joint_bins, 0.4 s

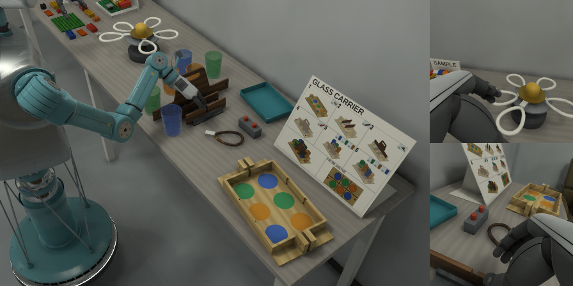R joints 45 -2 -23 85 -34 -105 108, 620 -218 97, 50 -1 -87, 0 -100 1, 26, tips 15 26 124, 21 66 125, 4 68 125. L joints -29 64 60 130 79 -64 63, 428 398 274, 33 -58 -74, -87 -50 0, 96, tips 15 12 123, 21 -106 124, 4 -106 125. Torso joints 262. Base. Camera -85 -1241 1086, 43 57 -70, 80 -60 1

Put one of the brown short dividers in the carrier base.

124 127 128 120 127 137 135 72 128 128 129 128 129 128 128 128 128 128 128 128 128 128 128 128 255 128 128 128 128 128 128 128 128 128 128 128 128 128
